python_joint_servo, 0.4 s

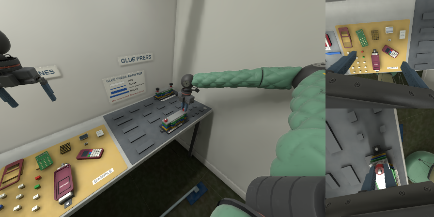R joints 114 68 -122 116 94 -78 121, 670 -420 90, 0 0 -100, -97 -23 0, 20. L joints 109 59 -89 113 106 -101 56, 677 298 322, 0 0 -100, 0 -100 0, 110. Torso joints 579. Base. Camera 142 -34 551, 75 -31 -59, -38 -92 0
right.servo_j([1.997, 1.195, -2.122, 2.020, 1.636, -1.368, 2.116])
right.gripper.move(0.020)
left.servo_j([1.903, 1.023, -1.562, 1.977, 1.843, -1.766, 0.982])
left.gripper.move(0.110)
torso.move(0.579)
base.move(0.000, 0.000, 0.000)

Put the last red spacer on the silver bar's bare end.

right.servo_j([1.993, 1.197, -2.120, 2.019, 1.639, -1.360, 2.113])
right.gripper.move(0.034)
